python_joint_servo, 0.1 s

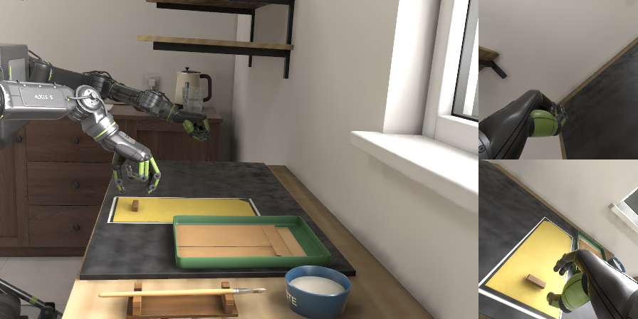R joints 87 84 -93 128 54 -59 58, 432 -332 75, 4 2 -100, 100 -6 4, 41, tips 15 19 125, 24 75 125, 7 75 125, -10 40 66, -21 40 59. L joints 73 47 -84 99 17 -45 71, 641 171 86, 48 -8 -87, -86 15 -49, 0, tips 34 -64 103, 21 -42 63, 5 -40 64, -10 -38 59, -22 -37 55. Torso joints 319. Base. Camera 473 -1478 413, 17 96 -22, 99 -16 6
right.servo_j([1.510, 1.467, -1.621, 2.227, 0.948, -1.037, 1.008])
right.gripper.move(0.041)
right.move_thumb(0.015, 0.019, 0.125)
right.move_index(0.024, 0.075, 0.125)
right.move_middle(0.007, 0.075, 0.125)
right.move_ring(-0.010, 0.040, 0.066)
right.move_little(-0.021, 0.040, 0.059)
left.servo_j([1.279, 0.812, -1.464, 1.722, 0.299, -0.784, 1.243])
left.gripper.move(0.000)
left.move_thumb(0.034, -0.064, 0.103)
left.move_index(0.021, -0.042, 0.063)
left.move_middle(0.005, -0.040, 0.064)
left.move_ring(-0.010, -0.038, 0.059)
left.move_little(-0.022, -0.037, 0.055)
torso.move(0.319)
base.move(0.000, 0.000, 0.000)

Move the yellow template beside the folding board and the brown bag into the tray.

right.servo_j([1.531, 1.549, -1.575, 2.167, 1.047, -1.062, 0.902])
right.gripper.move(0.043)
right.move_thumb(0.015, 0.018, 0.125)
right.move_middle(0.007, 0.076, 0.125)
left.servo_j([1.279, 0.811, -1.464, 1.721, 0.299, -0.784, 1.243])
left.move_thumb(0.034, -0.065, 0.103)
left.move_little(-0.021, -0.037, 0.055)
